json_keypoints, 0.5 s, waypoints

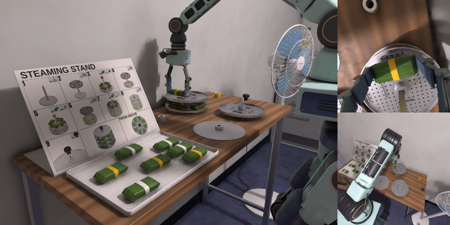R 618 -64 105, 0 -1 -100, 99 -10 0, 89. Base. Camera 11 917 379, 53 -79 -31, -83 -56 1
{"arm": {"points": [617.9, -62.8, 225.4, 563.5, -58.4, 105.5, 671.7, -69.4, 105.4]}, "base": [0.0, 0.0, 0.000]}

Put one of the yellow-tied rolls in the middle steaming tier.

{"arm": {"points": [618.0, -63.2, 207.5, 566.2, -57.6, 87.5, 669.8, -68.1, 87.5]}}
